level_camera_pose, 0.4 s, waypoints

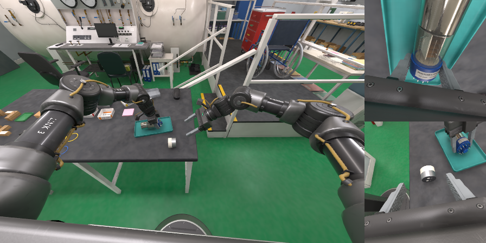R 30 476 415, -76 64 -5, -8 -1 100, 84. L -169 607 563, 18 97 16, -21 -12 97, 55. Base. Camera 638, 0 72 69, 100 0 0
R508619354424564495492499600084 L458652391518597516479488597055 B500500500

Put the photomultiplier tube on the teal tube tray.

L458652391518597516479488597070
